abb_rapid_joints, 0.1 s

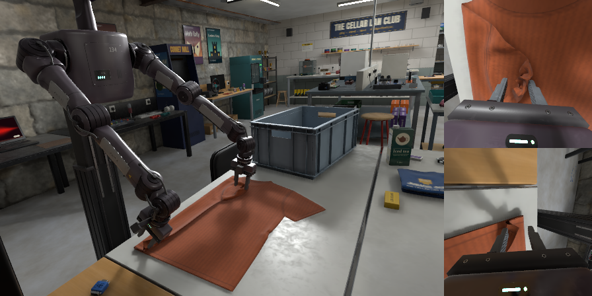R joints 43 -2 0 7 0 -87 -87, 430 -200 45, -61 1 -80, -80 2 61, 42. L joints 48 10 -9 5 -26 -60 -72, 540 300 44, -18 0 -98, 98 -2 -18, 45. Torso joints 895. Base. Camera 1090 -703 589, -51 80 -30, 85 52 -8
T_ROB_R: MoveAbsJ [43.0,-2.0,0.2,6.9,-0.1,-87.0,-86.8], vmax, fine, tool0;
T_ROB_R: g_MoveTo 42.3;
T_ROB_L: MoveAbsJ [48.4,9.7,-8.6,4.8,-25.5,-60.3,-72.4], vmax, fine, tool0;
T_ROB_L: g_MoveTo 45.0;
Set_torso [895.1];
Set_base [0.0,0.0,0.0];

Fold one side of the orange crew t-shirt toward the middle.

T_ROB_R: MoveAbsJ [43.0,-2.0,0.2,7.0,0.0,-87.0,-86.8], vmax, fine, tool0;
T_ROB_L: MoveAbsJ [48.7,10.0,-10.2,4.3,-27.9,-59.5,-69.7], vmax, fine, tool0;
Set_base [2.0,0.9,0.0];
